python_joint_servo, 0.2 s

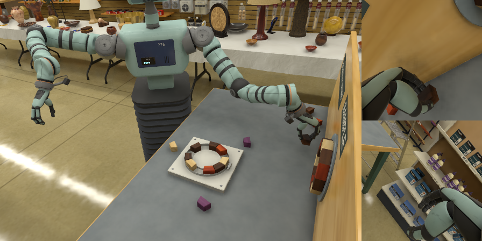R joints 38 108 -38 124 85 -69 89, 428 -426 173, 0 -1 -100, 92 -39 0, 41, tips 12 12 104, 17 66 105, 4 67 105. L joints 42 32 22 68 21 -116 93, 530 573 61, 0 0 -100, -14 -99 0, 20, tips 12 -24 104, 17 -55 105, 3 -56 105. Torso joints 283. Base. Camera 1260 124 676, -83 -2 -56, 2 100 -8
right.servo_j([0.656, 1.887, -0.660, 2.165, 1.489, -1.201, 1.551])
right.gripper.move(0.041)
right.move_thumb(0.012, 0.012, 0.104)
right.move_index(0.017, 0.066, 0.105)
right.move_middle(0.004, 0.067, 0.105)
left.servo_j([0.734, 0.559, 0.387, 1.188, 0.361, -2.019, 1.615])
left.gripper.move(0.020)
left.move_thumb(0.012, -0.024, 0.104)
left.move_index(0.017, -0.055, 0.105)
left.move_middle(0.003, -0.056, 0.105)
torso.move(0.283)
base.move(0.000, 0.000, 0.000)

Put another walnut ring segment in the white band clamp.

right.servo_j([0.655, 1.886, -0.660, 2.164, 1.488, -1.201, 1.552])
right.move_thumb(0.013, 0.012, 0.104)
left.servo_j([0.699, 0.505, 0.345, 1.389, 0.480, -2.091, 1.479])
left.gripper.move(0.005)
left.move_thumb(0.014, -0.043, 0.097)
left.move_index(0.017, -0.042, 0.101)
left.move_middle(0.003, -0.050, 0.103)
